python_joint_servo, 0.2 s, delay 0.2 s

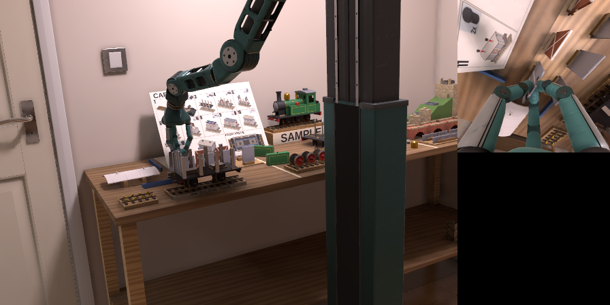R joints 62 28 52 -22 -46 -144, 290 -457 79, 0 2 -100, -5 100 2, 4, tips 0 -10 154, 8 5 153, -9 5 153. Torso joints 843. Base. Camera 706 1045 436, -36 -90 -24, -92 38 -7
arm.servo_j([1.085, 0.487, 0.908, -0.379, -0.803, -2.520])
arm.gripper.move(0.004)
arm.move_thumb(0.000, -0.010, 0.154)
arm.move_index(0.008, 0.005, 0.153)
arm.move_middle(-0.009, 0.005, 0.153)
torso.move(0.843)
base.move(0.000, 0.000, 0.000)

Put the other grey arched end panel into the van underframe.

arm.servo_j([1.101, 0.412, 1.326, -0.311, -1.128, -2.637])
arm.gripper.move(0.000)
arm.move_thumb(0.000, -0.003, 0.151)
arm.move_index(0.003, 0.002, 0.150)
arm.move_middle(-0.005, 0.002, 0.150)
